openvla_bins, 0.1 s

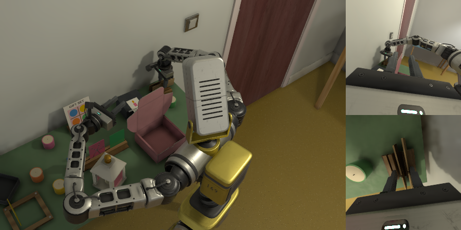R -53 -169 2160, -7 64 76, -56 -66 50, 34. L -212 -51 1595, 61 -58 54, 79 50 -35, 30. Base. Camera 1592, 7 -64 -76

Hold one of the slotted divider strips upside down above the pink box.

128 128 128 128 128 128 70 128 128 128 128 128 128 70 128 128 128
